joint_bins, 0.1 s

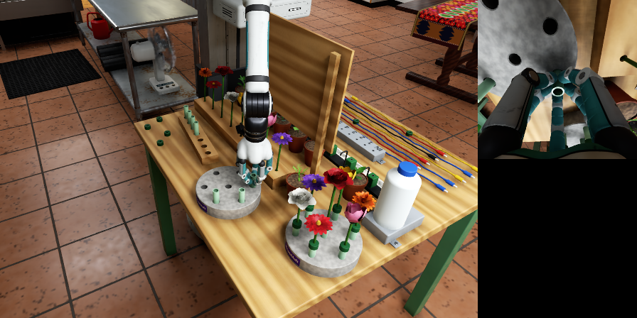R joints 29 70 74 0 36 -60, 596 -302 874, 0 0 -100, 86 52 0, 12, tips 0 -14 147, 15 -5 146, 9 12 147, -8 11 147, -13 -5 146. Torso joints 880. Base. Camera 1277 -750 1578, -68 40 -61, 50 87 1

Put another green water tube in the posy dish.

128 128 128 128 128 128 0 128 125 129 130 128 129 130 131 130 126 131 130 126 127 129 128 128 128 128
